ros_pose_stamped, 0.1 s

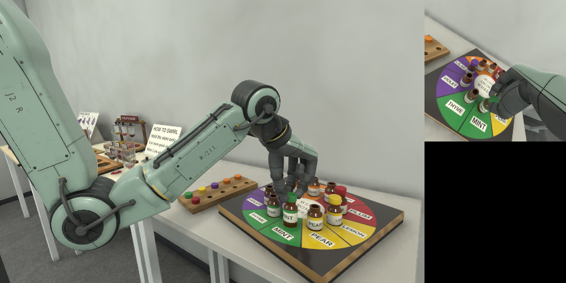R 577 65 115, 0 0 -100, 92 39 0, 15, tips 19 38 148, 31 69 150, 7 74 150, -14 52 67. Base. Camera 307 -401 384, 19 95 -24, 97 -22 -8
pose: {position: {x: 0.5766, y: 0.0651, z: 0.1148}, orientation: {x: 0.551, y: 0.834, z: 0.002, w: 0.000}}
gripper: {position: 0.0150}
thumb: {thumb_x: 0.0187, thumb_y: 0.0376, thumb_z: 0.1484}
index: {index_x: 0.0306, index_y: 0.0689, index_z: 0.1498}
middle: {middle_x: 0.0073, middle_y: 0.0744, middle_z: 0.1499}
ring: {ring_x: -0.0136, ring_y: 0.0520, ring_z: 0.0675}
base: {forward: 0.0000, left: 0.0000, turn_left: 0.000}

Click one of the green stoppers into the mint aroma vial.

pose: {position: {x: 0.5764, y: 0.0651, z: 0.1053}, orientation: {x: 0.551, y: 0.834, z: 0.001, w: 0.000}}
gripper: {position: 0.0023}
index: {index_x: 0.0315, index_y: 0.0688, index_z: 0.1498}
middle: {middle_x: 0.0063, middle_y: 0.0744, middle_z: 0.1499}
ring: {ring_x: -0.0136, ring_y: 0.0520, ring_z: 0.0676}
